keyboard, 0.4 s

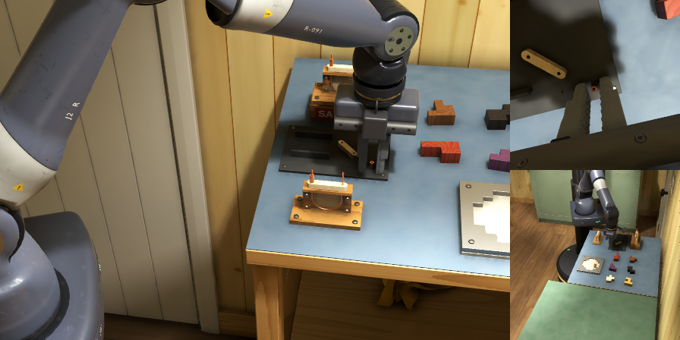R 142 696 820, 0 100 0, 98 0 -17, 13. Camera 716, -3 65 76, 100 4 0

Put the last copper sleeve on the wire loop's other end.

> x13
